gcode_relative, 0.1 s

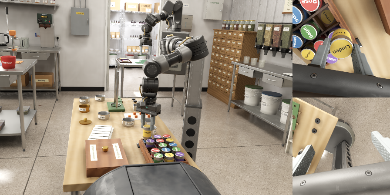R 318 -380 384, 0 0 -100, -48 -88 0, 110. L 110 689 145, 0 0 -100, 92 -39 0, 40. Base. Camera -62 1897 625, 15 -95 -26, -98 -17 6

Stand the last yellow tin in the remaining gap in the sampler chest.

T2 G91 G1 X-7.5 Y7.3 Z-5.6 A0.0 B0.0 C0.0 S32.6
